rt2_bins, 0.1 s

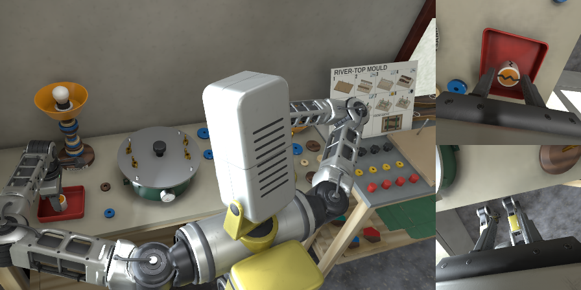R 271 -159 972, 0 0 -100, -14 -99 0, 46. L 486 377 826, 0 0 -100, -97 24 0, 52. Base. Camera -272 316 1769, 60 -38 -71, -44 -89 11

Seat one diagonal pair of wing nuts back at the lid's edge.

0 144 140 126 128 128 131 148 130 116 141 128 129 144 148 128 128 128
